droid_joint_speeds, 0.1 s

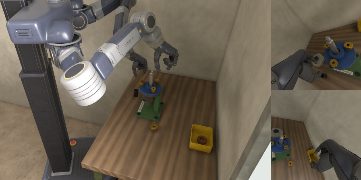R joints 68 100 -67 109 91 -75 27, 464 -224 386, 0 0 -100, 95 31 0, 17, tips 14 24 125, 15 70 126, 7 43 74, -10 41 66, -22 40 60. L joints 10 107 -116 116 63 -81 131, 407 49 196, 0 0 -100, -94 -33 0, 16, tips 16 -25 124, 15 -69 125, 6 -44 74, -10 -40 66, -22 -39 59. Torso joints 581. Base. Camera 248 -970 821, 11 81 -58, 99 -12 2

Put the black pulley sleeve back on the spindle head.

[0.00, -0.02, -0.03, 0.02, -0.03, 0.02, 0.01, 0.83, 0.000, 0.000, 0.000, 0.000, 0.000, 0.000, 0.000, 0.000, 0.000, 0.000, 0.000, 0.000, 0.000, 0.000, 0.000, 0.97, -0.22, -0.28, 0.48, -1.22, 0.86, -0.98, 0.83, 0.000, 0.000, 0.000, 0.000, 0.000, 0.000, 0.000, 0.000, 0.000, 0.000, 0.000, 0.000, 0.000, 0.000, 0.000, 0.013, 0.000, 0.000, 0.00]
